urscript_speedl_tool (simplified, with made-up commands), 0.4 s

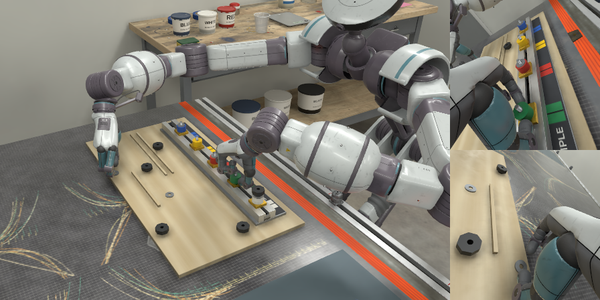R -321 783 1179, 0 100 -5, 2 -5 -100, 18, tips 24 32 133, 26 85 135, 9 54 93. L 31 757 1091, -3 100 3, 71 4 -70, 16, tips 24 -32 134, 26 -81 136, 9 -56 78. Base. Camera 806, 0 52 86, 100 -1 0

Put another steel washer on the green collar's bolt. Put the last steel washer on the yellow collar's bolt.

right: speedl(in_tool([0.000, 0.000, 0.000, 0.00, 0.00, 0.00]), a=5)
right: rq_move(216)
right: set_thumb([0.000, 0.000, 0.000])
right: set_index([0.000, 0.000, 0.000])
right: set_middle([0.000, 0.000, 0.000])
left: speedl(in_tool([0.000, 0.000, -0.012, 0.00, 0.00, 0.00]), a=5)
left: rq_move(207)
left: set_thumb([0.000, 0.006, -0.004])
left: set_index([-0.003, -0.013, -0.003])
left: set_middle([0.000, 0.004, 0.031])
set_base([0.000, 0.000, 0.000])
